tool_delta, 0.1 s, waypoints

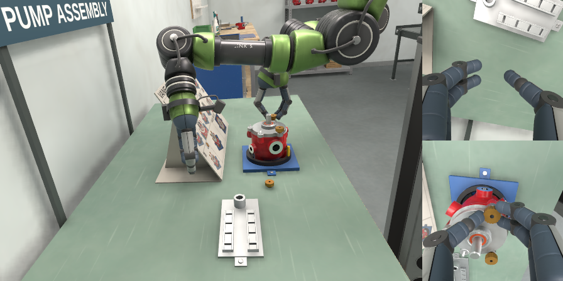R 162 342 910, 1 100 0, 99 -1 12, 14, tips 0 -19 144, 12 12 146, -12 12 146. L -72 317 597, 0 100 0, 12 0 -99, 30, tips 0 24 145, 12 -23 147, -12 -23 146. Base. Camera 1319, -4 41 91, 100 9 0

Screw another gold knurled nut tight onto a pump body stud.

R500499500501500591486t500510497i500492497m500493497 L500500500t500500500i500500500m500500500 B500500500
